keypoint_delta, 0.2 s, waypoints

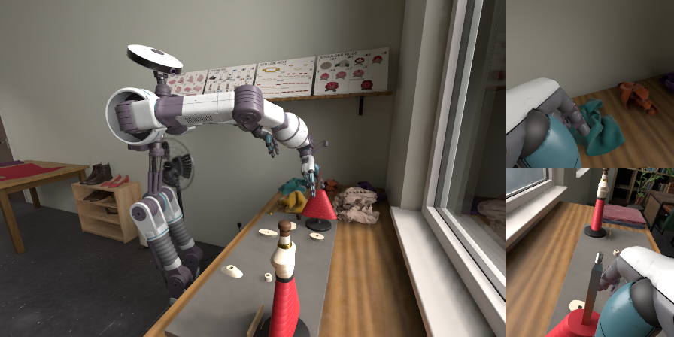R 290 374 1029, 33 92 -22, -54 -1 -84, 84, tips 22 -13 152, 22 129 153, 9 54 92. L 121 255 1354, 36 92 -14, -37 0 -93, 43, tips 22 -14 153, 22 -101 155, 9 -54 93. Base. Camera 1378, -1 25 97, 100 4 0

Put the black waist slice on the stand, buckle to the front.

R500500500503501504498501496t500500500i500499500m500500500 L500501500502499504499499496t500500500i500500500m500500500 B500500500
